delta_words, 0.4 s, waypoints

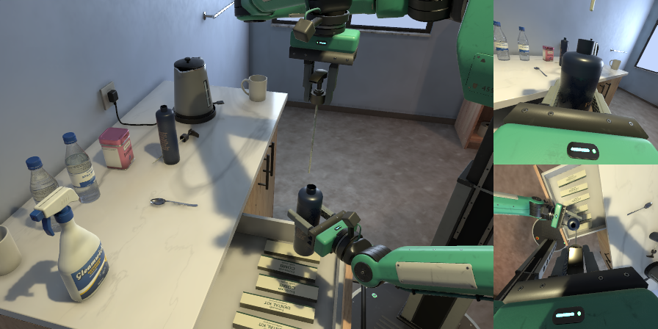R 134 295 634, 1 100 0, -93 1 38, 29. L 130 593 641, -60 0 80, 80 1 60, 55. Camera 850, 0 58 81, 100 0 0

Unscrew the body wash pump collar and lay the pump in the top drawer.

R left 28 down 20 away 48 tipnear 1 cw 18 tipleft 2 close 5 L away 1 tipaway 0 close 5
